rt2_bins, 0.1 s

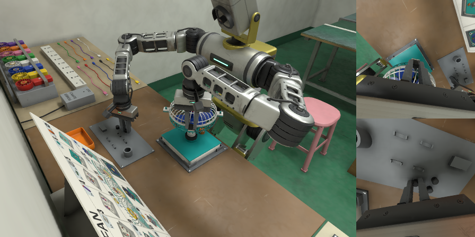R 446 -186 19, -1 0 -100, 51 -86 -1, 15. L 345 113 193, 0 0 -100, 71 -70 0, 15. Base. Camera 780 585 718, -49 -61 -62, -79 61 2

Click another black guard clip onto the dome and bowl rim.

0 128 128 128 128 128 128 255 128 128 127 128 128 128 255 128 128 128
